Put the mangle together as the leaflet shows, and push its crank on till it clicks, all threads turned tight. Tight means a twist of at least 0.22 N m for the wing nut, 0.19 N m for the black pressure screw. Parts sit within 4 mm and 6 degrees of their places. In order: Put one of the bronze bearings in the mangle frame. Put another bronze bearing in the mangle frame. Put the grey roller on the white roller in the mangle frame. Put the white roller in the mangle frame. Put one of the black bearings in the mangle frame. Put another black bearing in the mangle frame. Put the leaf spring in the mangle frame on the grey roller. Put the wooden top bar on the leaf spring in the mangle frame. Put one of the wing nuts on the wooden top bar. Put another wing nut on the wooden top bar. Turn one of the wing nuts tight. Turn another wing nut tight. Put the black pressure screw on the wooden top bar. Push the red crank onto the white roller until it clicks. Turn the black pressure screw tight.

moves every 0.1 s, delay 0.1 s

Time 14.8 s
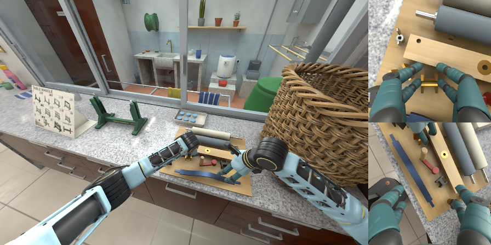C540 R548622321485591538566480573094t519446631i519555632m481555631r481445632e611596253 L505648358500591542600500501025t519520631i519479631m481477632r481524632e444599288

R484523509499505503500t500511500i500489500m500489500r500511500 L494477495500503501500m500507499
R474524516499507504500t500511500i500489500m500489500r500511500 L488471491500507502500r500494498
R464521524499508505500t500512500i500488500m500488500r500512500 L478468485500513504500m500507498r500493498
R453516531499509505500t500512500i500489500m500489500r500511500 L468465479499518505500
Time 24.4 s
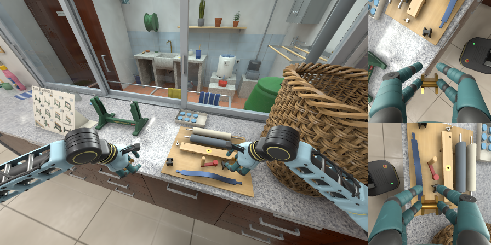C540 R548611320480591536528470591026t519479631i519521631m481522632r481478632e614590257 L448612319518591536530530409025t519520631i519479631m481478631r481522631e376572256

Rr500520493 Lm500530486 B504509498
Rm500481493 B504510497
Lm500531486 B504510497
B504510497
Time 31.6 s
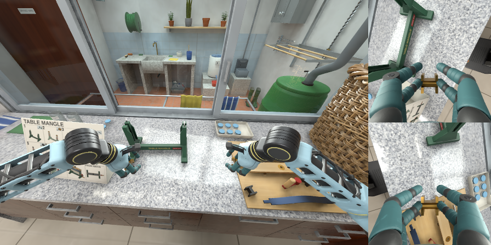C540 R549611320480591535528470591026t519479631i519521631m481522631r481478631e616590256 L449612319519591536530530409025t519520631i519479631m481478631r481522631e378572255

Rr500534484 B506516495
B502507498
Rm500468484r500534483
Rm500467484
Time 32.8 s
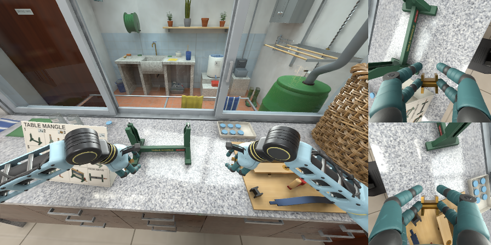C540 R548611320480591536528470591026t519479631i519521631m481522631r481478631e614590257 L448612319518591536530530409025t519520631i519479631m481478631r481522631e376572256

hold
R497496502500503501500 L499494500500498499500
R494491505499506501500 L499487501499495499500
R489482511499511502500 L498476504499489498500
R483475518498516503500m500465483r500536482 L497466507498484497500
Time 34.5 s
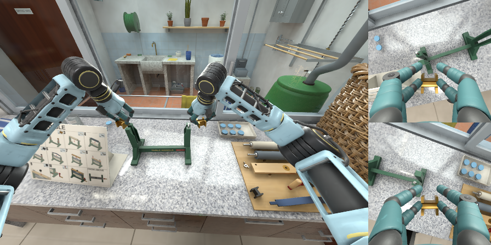C540 R513585360499591541598493518026t519479631i519521631m481522631r481478631e572565301 L435582358504593537597505478025t519520631i519479631m481478631r481522631e395569283

R480507522503515505500 L489514530502482497500
R487505513502510504500m500463481 L493512519502487498500
L497508510
R499502502m500463480
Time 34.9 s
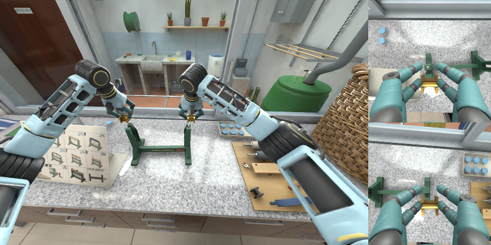C540 R506587368502591542600498500026t519479631i519521631m481522631r481478631e564565302 L431586368500592538600501498025t519520631i519479631m481478631r481522631e399570286

hold
R501500499
hold
hold
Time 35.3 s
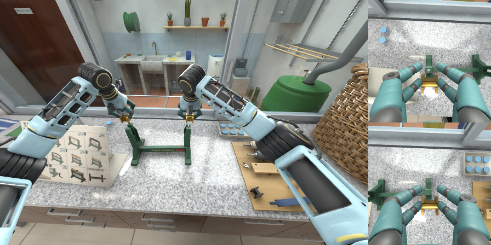C540 R506588369501590543600499499026t519479631i519521631m481522631r481478631e564565302 L430587369499592539600501500025t519520631i519479631m481478631r481522631e398570286

R500502499 L501502499
R500506500 L500506500
R499513502500499500500 L500513501500499500500
R499518503 L499518502
R499521503500499500500 L499521502
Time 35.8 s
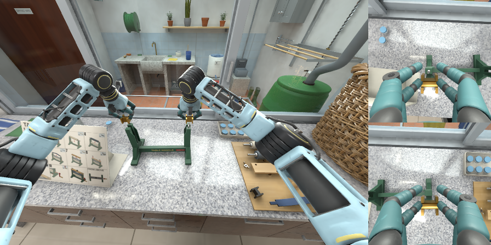C540 R505590369501590543600499500026t519479631i519521631m481522631r481478631e563566302 L430590370499592539600501500025t519520631i519479631m481478631r481522631e398571286

R499520502500499500500 L499520501500499500500
R500517500 L500516499
R501513499 L501512498
R501509498 L501507498
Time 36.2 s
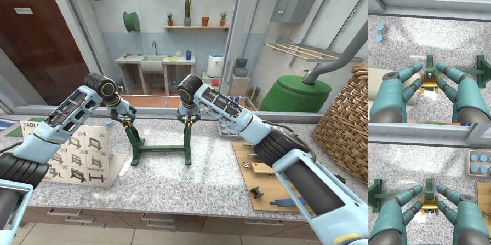C540 R505597370501590543600499501026t519479631i519521631m481522631r481478631e563569302 L430597370499592539600501501025t519520631i519479631m481478631r481522631e398574285

R501506498 L501504498
hold
hold
hold
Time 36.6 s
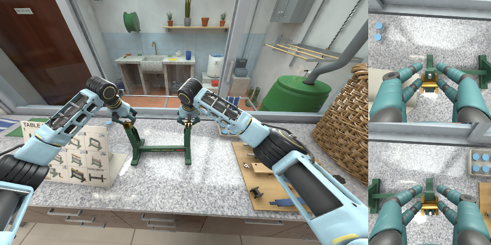C540 R505599370501590543600499501026t519479631i519521631m481522631r481478631e563570302 L430598370499592539600501501025t519520631i519479631m481478631r481522631e398575284

hold
hold
R502499498
R503498498
L502498498
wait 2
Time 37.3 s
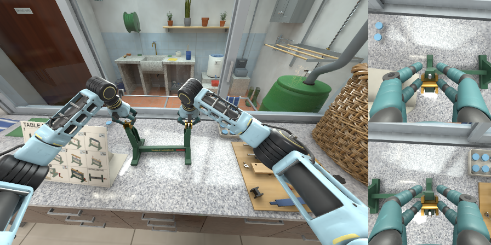C540 R505599370501590543600499501026t519479631i519521631m481522631r481478631e564570302 L430598370499592539600501501025t519520631i519479631m481478631r481522631e398575284

R501499498
L501499498
hold
R501501498 L501501498
R501504498 L501504498
R502510498504500500500 L501509498503500500500e495503494
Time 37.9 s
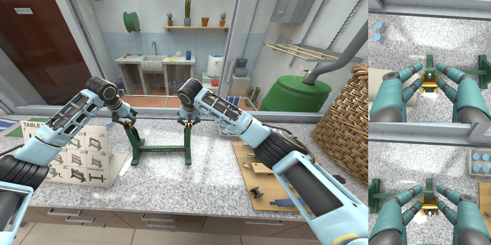C540 R505600370501590543600499501026t519479631i519521631m481522631r481478631e564571302 L430599370499592539600501501025t519520631i519479631m481478631r481522631e398575284

R502516497509500501500 L501515497509500500500
R502520495518500501500e522518493 L500519495517500500500
R502521493526500501500 L500521493526500501500
R502522491533500501500e529532484 L501520492533500501500
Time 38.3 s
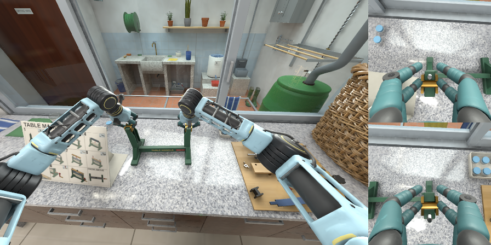C540 R505605370501582557600499500026t519479631i519521631m481522631r481478631e569576300 L429604370498585553600501502025t519520631i519479631m481478631r481522631e392579278

R502523490537500501500m500463480e523545477 L501520491538500501500
R501525491537500501500e516554471 L501521491538500501500m500537480r500462480
R501526491534500501500r500538480e509555468 L501523492536501501500
R501529493527499501500e503551467 L502526493530502500500r500462480
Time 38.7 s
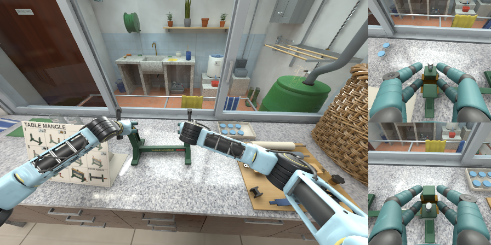C540 R505613369500550587600500500026t519479631i519521631m481521631r481478631e575591293 L429611369497553585600501503025t519520631i519479631m481479631r481522631e384584263

R501533495518499500500e497545468 L502531495521502500500e502526475
R501536496510500500500e493538471 L502534496513501500500e509530481
R501537497e490531474 L502537497e514532485
R502535498t500501500e491524479 L501535498t500499500e515530488
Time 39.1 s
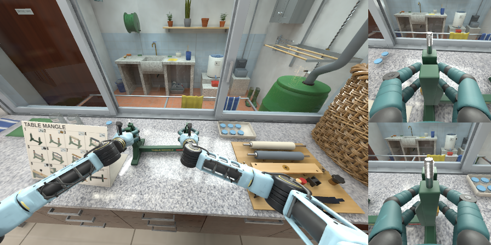C540 R505622368499539592600500501026t519479631i519521631m481522631r481478631e574604283 L430620368499539592600500501028t519523631i519479631m481478631r481522631e385593256

R502531499e491519483 L500533499e516527490
R502522499e493514487 L500526500e514523492
R502515499e494510490 L500519501t500499501e512518495
Re495507493 L499513501t500500502e509512497
